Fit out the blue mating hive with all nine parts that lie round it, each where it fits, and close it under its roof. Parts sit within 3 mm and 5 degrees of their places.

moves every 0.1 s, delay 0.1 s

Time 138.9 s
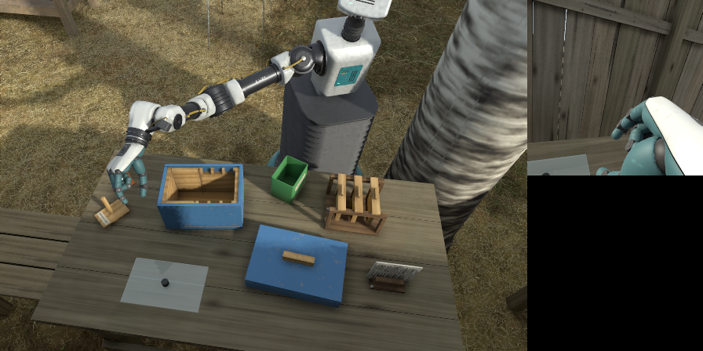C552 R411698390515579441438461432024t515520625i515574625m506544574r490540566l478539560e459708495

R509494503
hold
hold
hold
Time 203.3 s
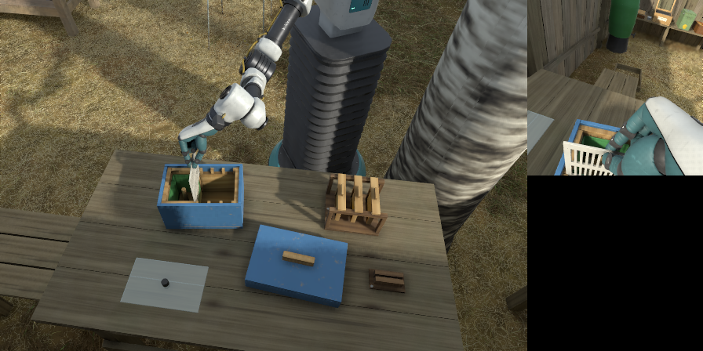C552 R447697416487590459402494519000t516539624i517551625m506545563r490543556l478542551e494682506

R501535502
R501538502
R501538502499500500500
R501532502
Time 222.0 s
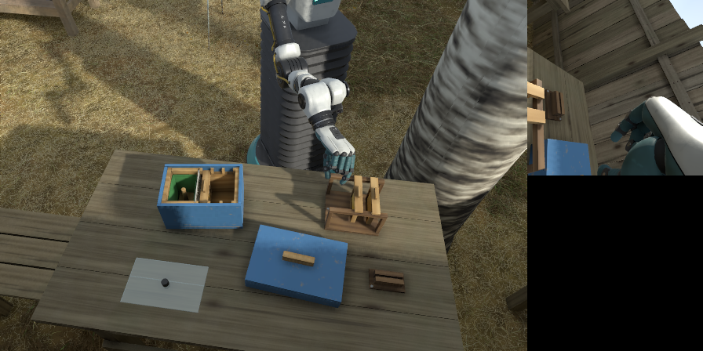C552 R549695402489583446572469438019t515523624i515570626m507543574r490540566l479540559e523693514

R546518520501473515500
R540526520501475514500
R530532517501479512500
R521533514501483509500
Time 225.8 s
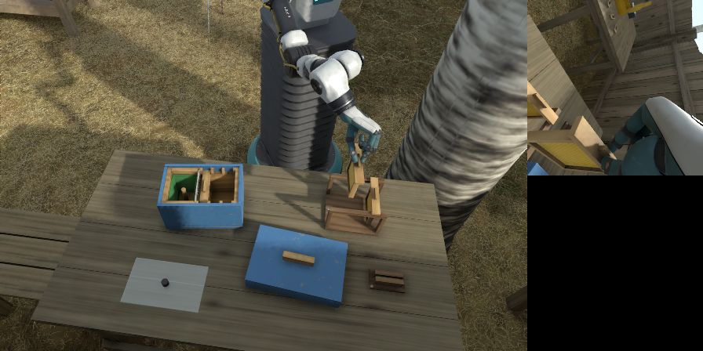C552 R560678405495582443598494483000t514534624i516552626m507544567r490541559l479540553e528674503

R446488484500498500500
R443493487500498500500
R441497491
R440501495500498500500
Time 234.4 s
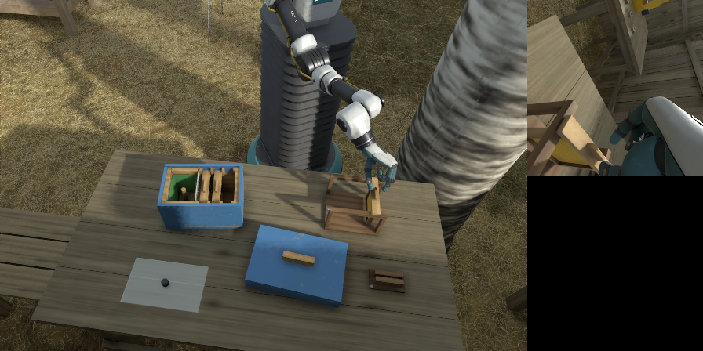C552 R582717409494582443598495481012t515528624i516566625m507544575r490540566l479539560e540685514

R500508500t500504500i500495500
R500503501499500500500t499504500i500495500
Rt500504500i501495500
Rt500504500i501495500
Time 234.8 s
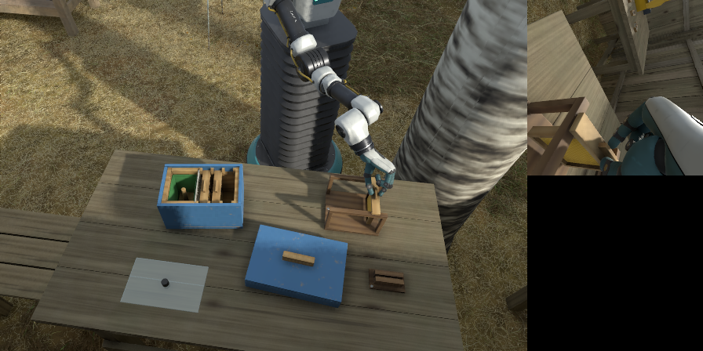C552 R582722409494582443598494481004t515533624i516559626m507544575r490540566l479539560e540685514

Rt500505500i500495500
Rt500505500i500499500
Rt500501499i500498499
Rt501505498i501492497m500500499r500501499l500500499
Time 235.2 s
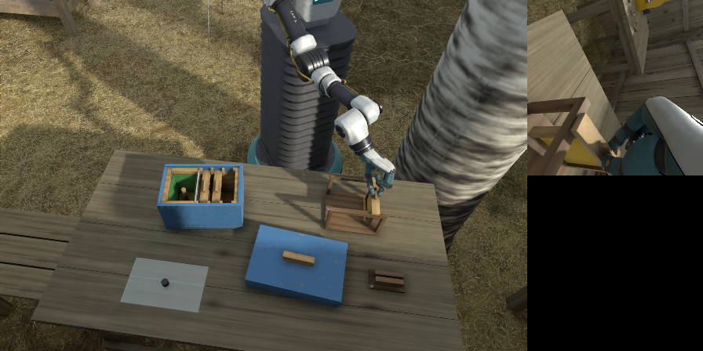C552 R582722409494582443598494481000t515537625i516556626m507544575r490540566l479539560e540686514

R500496501t501509497i502487496m500500497r500500497l500500498
R500491501t502513496i503485495l501500497
R500482501m500500497r500500497
R501472501t501514496i502486495m500500497r500500497l501501497
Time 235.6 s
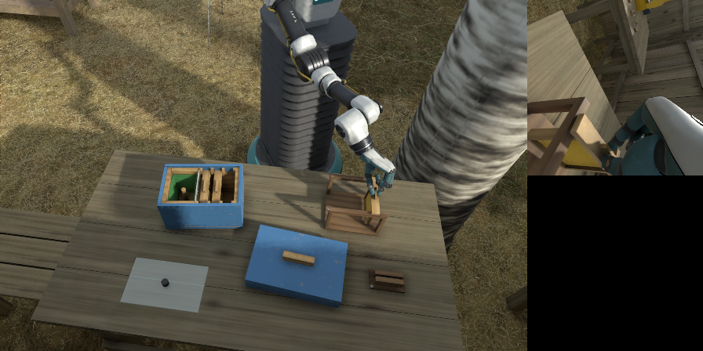C552 R582722409494582443598494481000t515536624i516554626m507544572r491540564l479539558e540686514

R501462501t501514495m500500497r500500497
R501454502m500500497r500500497l500500498
R500450501t502511497i502492497m500500497r500500497l500500498
R500449501t501507498i501495498m500500497l500500498
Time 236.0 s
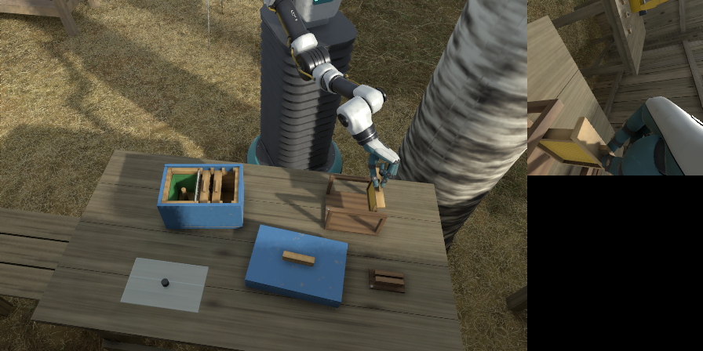C552 R582709408494582443598494481000t514536625i516553626m507544569r491540561l479540555e541683513

R496448498m500500497r499501499l500501499
R490448495500499500500
R481451490m500501500r499502500l500501500
R471455485500498501500
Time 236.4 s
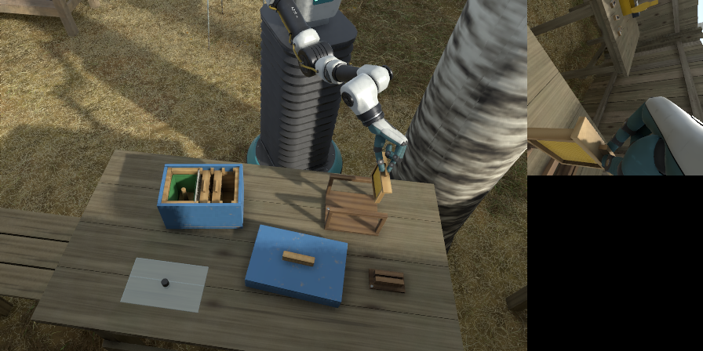C552 R581690407494582443598494481000t515536625i517553626m507544565r490540559l479540553e541676509

R461464482
R452473481500498500500
R446482483
R442489485500498500500
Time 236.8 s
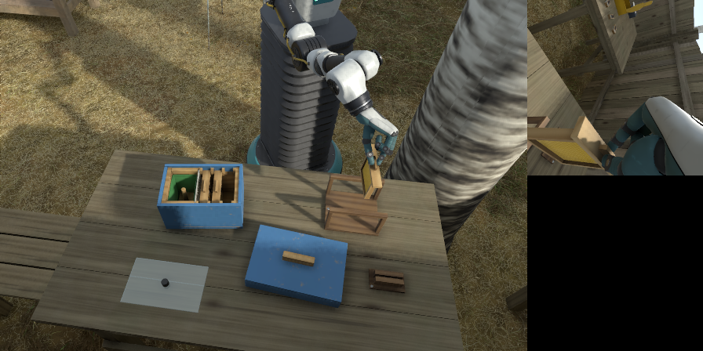C552 R566675400495582443599495484000t515537625i517554626m507545566r490541559l479541553e533666501

R441495489500498500500
R441499493500498500500
R440501497500498500500
R439504501500498500500
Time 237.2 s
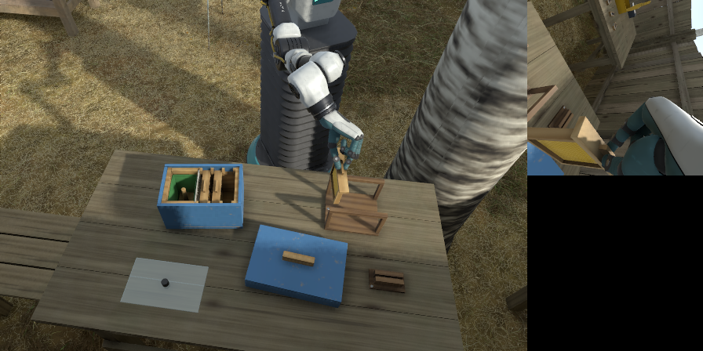C552 R543673395496582443599495486000t515537625i517554626m507545566r490541559l479541553e518663497

R438506504500498500500
R439508508500498500500
R440508511500498500500
R442510515500498500500
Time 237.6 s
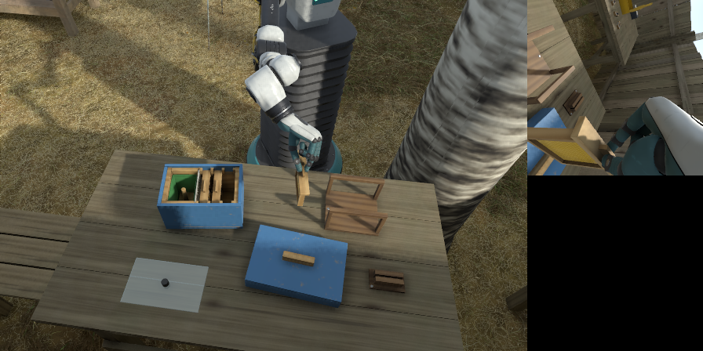C552 R519676396498582442599495489000t515537625i517554626m507545566r490541559l479541553e501666497

R443510518500498500500
R443512521
R444512523500498500500
R445514526
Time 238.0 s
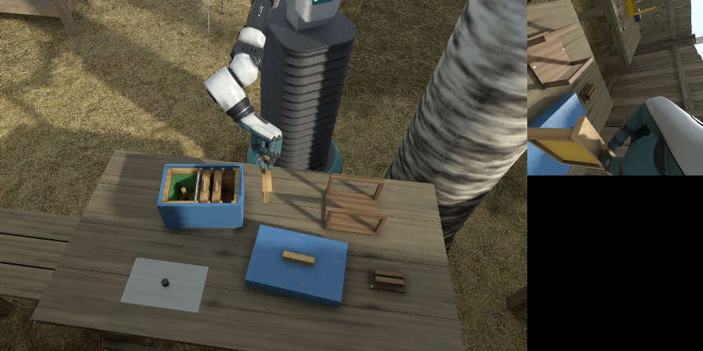C552 R496681402499582442599495491000t515537625i517554626m507545566r490541559l479541553e483671502

R451514526500498500500t501508498i501493498m500499500
R458515525500498500500t501507498i501494498
R468513521
R479509515500499500500
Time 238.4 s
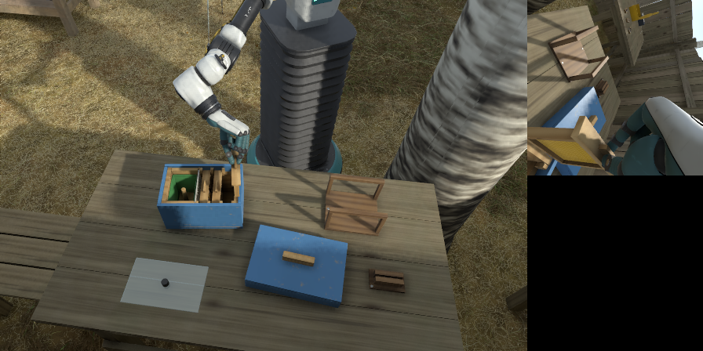C552 R477687412501582442600495494000t515537625i516554626m507544566r490541559l479541553e464673512

R489505509
hold
hold
hold
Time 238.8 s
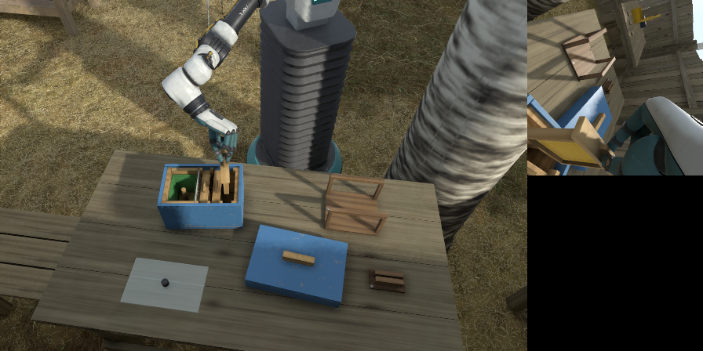C552 R471690416501582442600495495000t515537625i517554626m507544566r490541559l479541553e457673517

R501503503498503499500
R501508504495505498500
R501518504495506498500
R501526503495505499500
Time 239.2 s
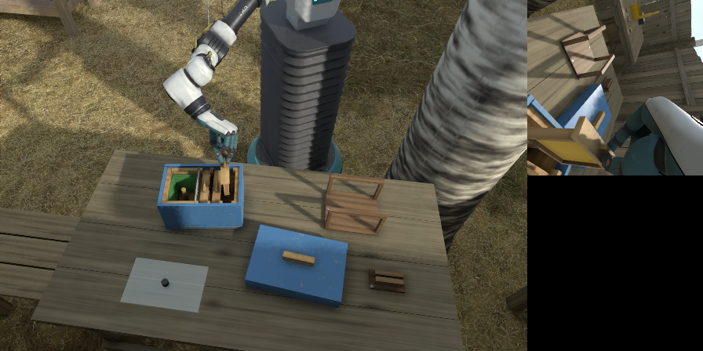C552 R471692416500580440599493492000t515537625i517554626m507544566r490541559l479541553e455675520

R502536502
R502540501
R502539501
R501533501
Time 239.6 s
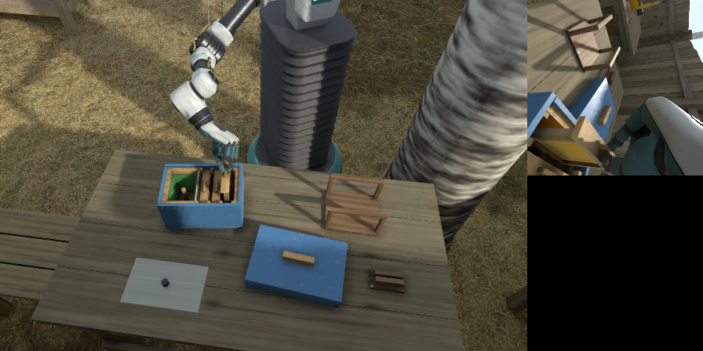C552 R471705416498578437599492488000t515537625i517554626m507544566r490541559l479541553e453680526

R501522502
R501513502
R501507502
R500507502
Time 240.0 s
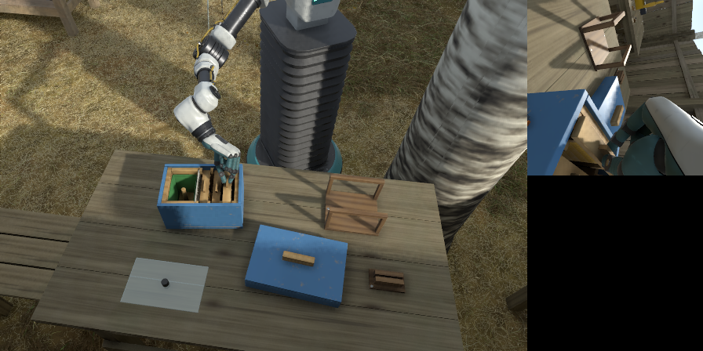C552 R471715416499578437599492488000t515537625i517554626m507544566r490541559l479541553e455683526

R500507502
R501508502
R501508501
R501508501
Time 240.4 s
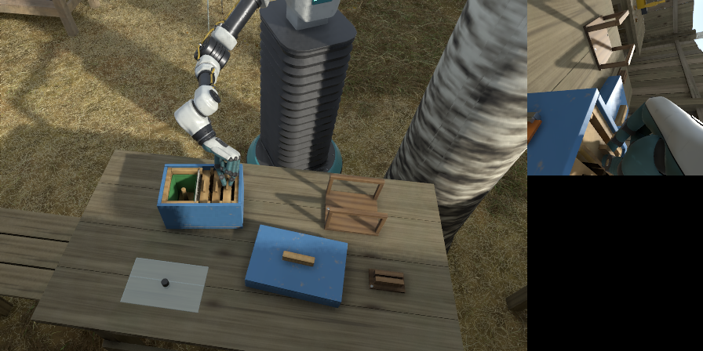C552 R471720416499578437599492488000t515537625i517554626m507544566r490541559l479541553e456685526

hold
R501500502
Rt501508497i501493497
Rt501509497i501492497r500501499
Rt502511497i502491497m500501498r500501498l500501499
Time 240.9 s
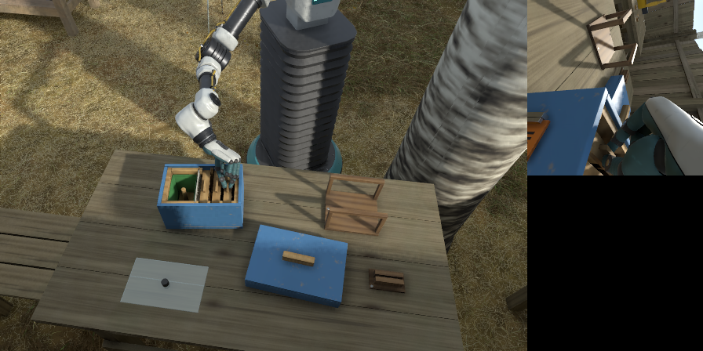C552 R471722416499577437599492488000t514537624i516554625m507544566r490541559l479541553e457685526

Rt501505499i501495499m500500499r500500499l500500499
R501498502t500500501i500499500m500500501r500499501l500500501
Rt500497500i500502500m500499501l500499501
Rt500496500i499505500m500500501r500500501
Rt500496499
Rt500498500
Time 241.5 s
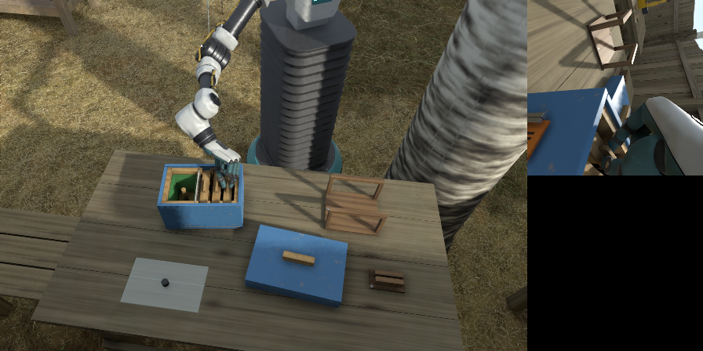C552 R471722416498578437599492488001t514534625i516555625m507544566r490541559l478540553e456685526

Ri499504500
R502497501t500496500i499510500m500500501r500500501l501500501
R505489501502503499500t501485499i499524499m500500502r500500502
R508479500505507497500i499529499m499501504l500500502
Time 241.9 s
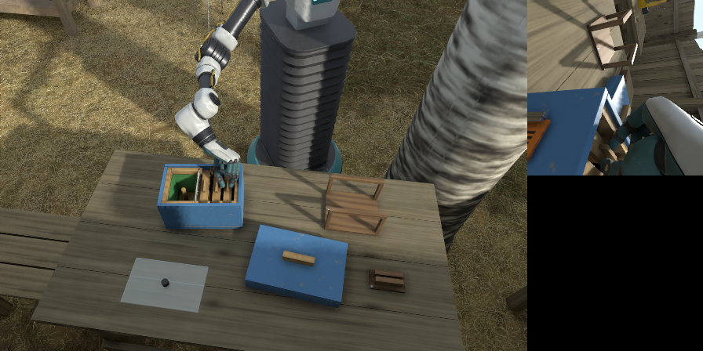C552 R470722416498578437599492487006t514530625i516557624m507544567r490541559l478540554e456685526

R516473499508512495500i499529499m499501504r500500502
R523471496510515495500t500495500i500516499m500499505r500500502l500500502
R526474495511516495500i500497501m500499504r500500502
R525478494510516495500i500491502m500499503r500500502l500500502
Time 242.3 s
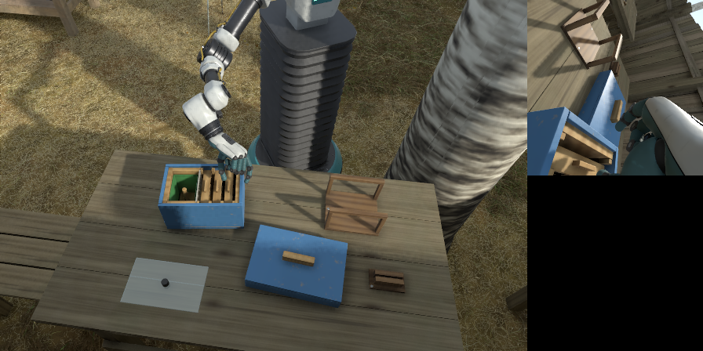C552 R477713415494585447595488471034t515517624i515587623m506544572r490541562l478540556e458685525

R520484496508512495500i500491502r500500502
R514488497505509497500r500500502l500500502
R507492500
R503496501501502500500r500499501
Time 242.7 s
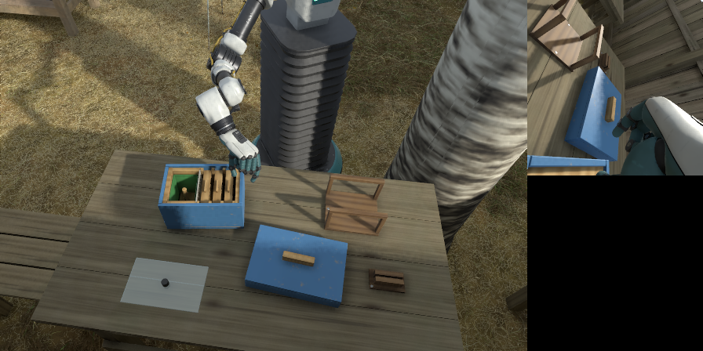C552 R483708414492590457588487455030t515516624i515577625m506544574r490541564l478540558e466687520

Rr500499501l501499501
hold
Rr500500501
B501498500
B504491499
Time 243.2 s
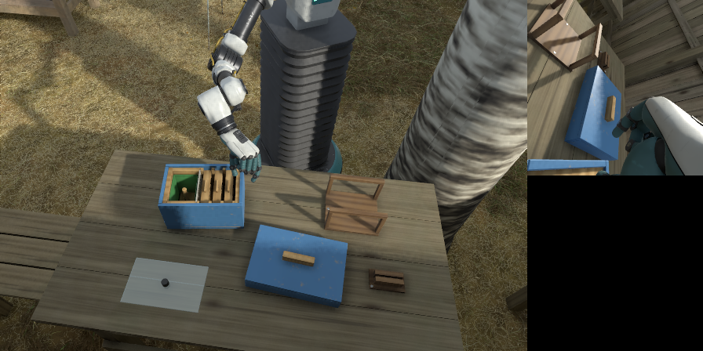C552 R484708414491590457588487454029t515516624i515577625m506543574r490540566l479539559e467687519

B509481497
R498500499 B513472495
B517463494
B521455493
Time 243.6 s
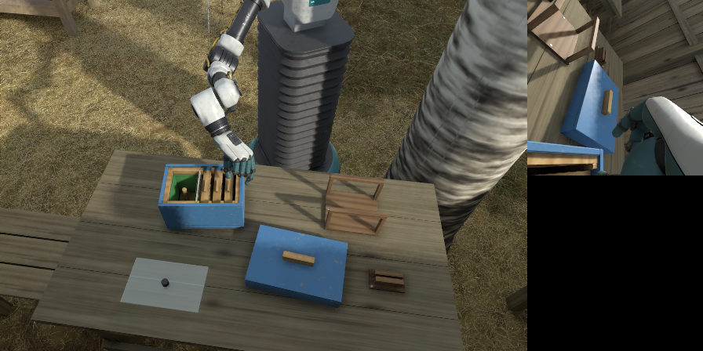C552 R477707409491590457588487454029t515516624i515577625m506543574r490540566l479539559e461687515

B524448492
B527443492
B528439491
B529438490
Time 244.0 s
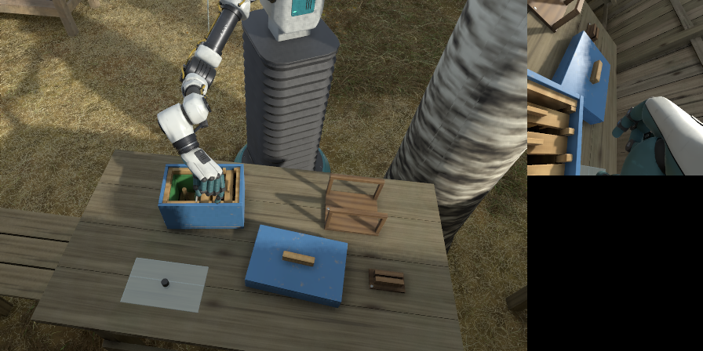C552 R456707394490590457587487452029t515516624i515577625m506543574r490540566l479539559e442687500

B528438490
B528440491
B526444492
B524448492
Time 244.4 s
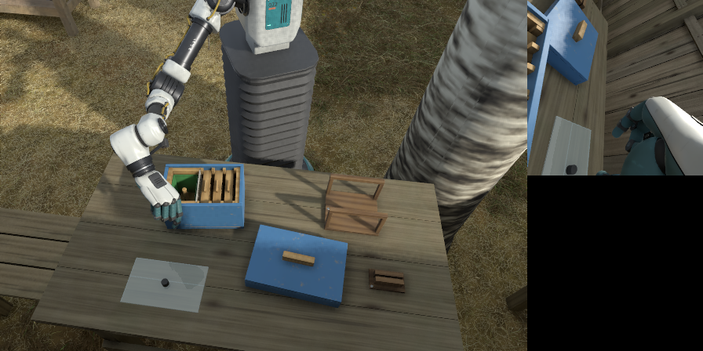C552 R429708375489590458585487449029t515516624i515577625m506543574r490540566l479539559e419687482

B521454493
B518461494
B514470495
B510479497
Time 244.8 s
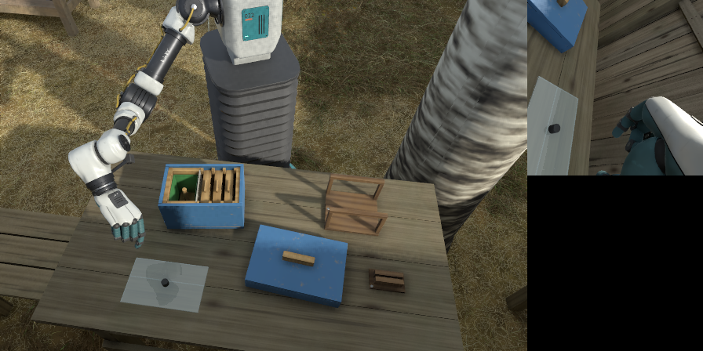C552 R409708362488590458584487448029t515516624i515577625m506543574r490540566l479539559e401688469

B505489499
hold
hold
hold
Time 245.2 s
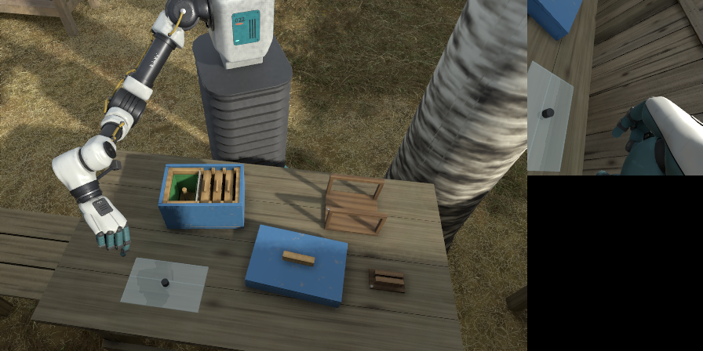C552 R403708358488590458584487447029t515516624i515577625m506543574r490540566l479539559e395688466

hold
hold
hold
hold
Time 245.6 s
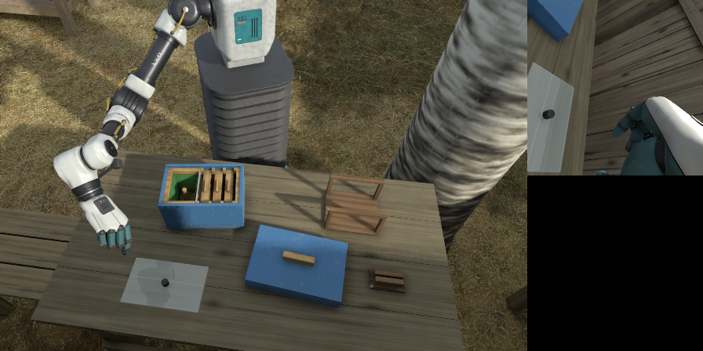C552 R404707359487590458584487447029t515516624i515577625m506543574r490540566l479539559e396687465

hold
hold
hold
hold
